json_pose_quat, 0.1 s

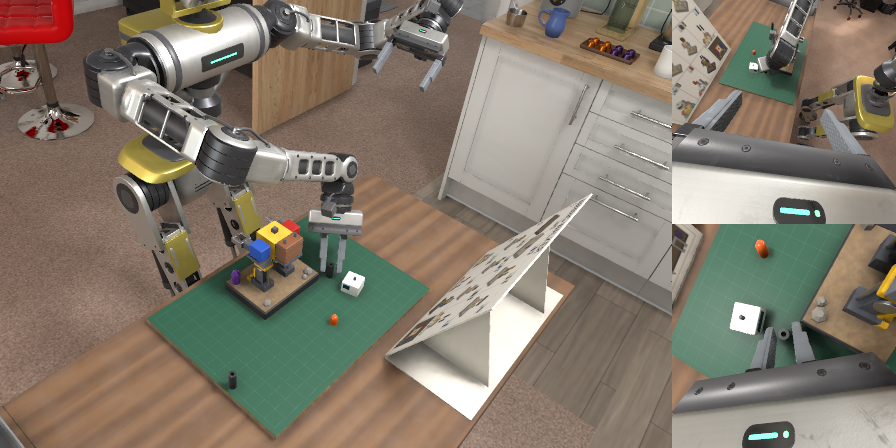R 472 -51 842, 31 -41 -86, -80 -60 0, 23. L 384 271 1142, 3 -80 -59, -100 -4 0, 110. Base. Camera 920 -766 1666, -41 65 -64, 79 60 10
{"right": {"position": [0.472, -0.051, 0.842], "rotation": [0.117, 0.862, -0.433, 0.237], "gripper": 0.023}, "left": {"position": [0.384, 0.271, 1.142], "rotation": [0.313, 0.642, -0.620, 0.324], "gripper": 0.110}, "base": [0.000, 0.000, 0.000]}

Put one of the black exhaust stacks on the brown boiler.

{"right": {"gripper": 0.000}}
